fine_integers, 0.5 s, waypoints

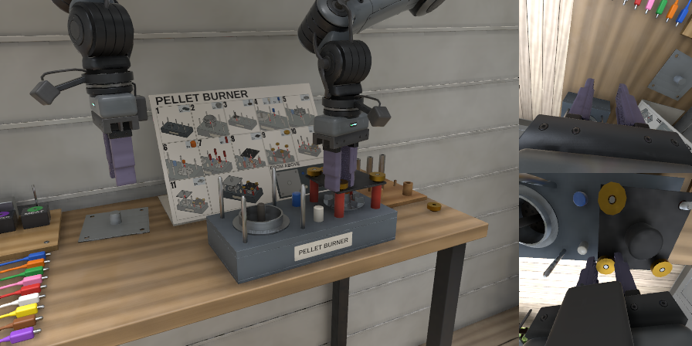R 208 -88 129, 0 0 -100, 28 -96 0, 29. L 258 278 187, 0 0 -100, 99 12 0, 36. Base. Camera -367 312 373, 88 -37 -31, -40 -92 -3
20783,-8781,12877,31101,4437,78,2901,25839,27809,18725,20816,23506,-23,3607,0,0,0

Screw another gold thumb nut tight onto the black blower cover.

20731,-8634,12840,31167,4323,38,4396,25790,27881,18724,20821,23512,-21,3607,-12,9,1
